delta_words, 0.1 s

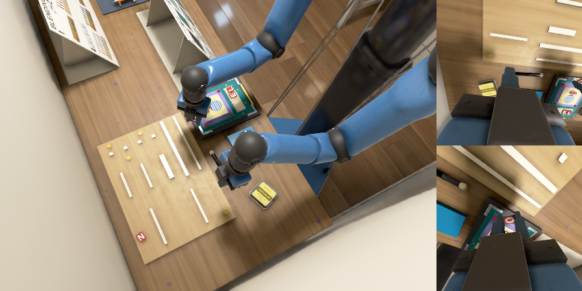R -19 959 498, -1 100 -1, -95 0 31, 25. L 74 888 259, -19 98 -8, -42 0 91, 0. Base. Camera 1022, 6 92 39, 100 -6 0

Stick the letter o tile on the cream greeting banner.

R right 45 up 1 away 28 ccw 13 tipright 1 close 6 L right 0 open 1 B500500500
